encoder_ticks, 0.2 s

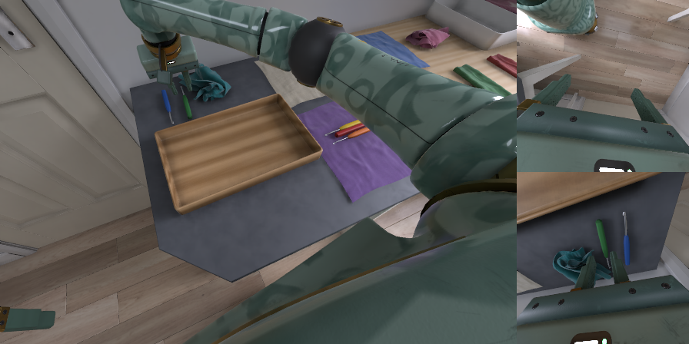R joints 95 13 -72 63 96 -110 91, 693 -106 74, 26 -5 -96, 16 99 -1, 27. L joints 83 80 -71 144 127 -114 92, 335 300 64, -7 0 -100, 17 99 -1, 110. Torso joints 191. Base. Head -31 59. Camera 193 -35 426, 43 -27 -86, -52 -85 0
3127,2197,1232,2763,3142,793,3082,27,2998,2958,1243,3688,3497,746,3090,110,191,0,0,2048,1691,2723

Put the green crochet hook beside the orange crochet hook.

3124,2198,1233,2764,3137,798,3077,27,2998,2959,1243,3687,3497,746,3089,110,191,0,0,2048,1691,2723
